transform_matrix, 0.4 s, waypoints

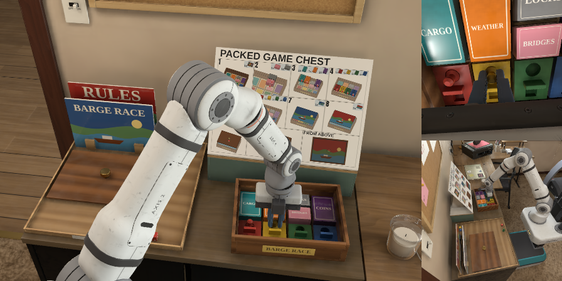R 446 -323 44, 0 0 -100, 5 -100 0, 13. Base. Camera -395 -282 1007, 76 12 -64, 15 -99 0
matrix: 0.999 0.053 0.000 0.446 0.053 -0.999 -0.003 -0.323 0.000 0.003 -1.000 0.044; gripper: 0.013
base: 0.000 0.000 0.000

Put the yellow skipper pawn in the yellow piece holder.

matrix: 0.999 0.054 0.000 0.445 0.054 -0.999 -0.002 -0.322 0.000 0.002 -1.000 0.040; gripper: 0.028
